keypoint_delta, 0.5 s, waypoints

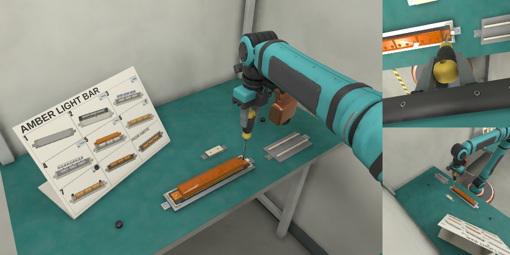R 167 537 699, 0 100 0, 80 0 60, 31. Camera 732, 0 63 78, 100 1 0

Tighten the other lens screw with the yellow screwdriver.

R501493500525499492475499508
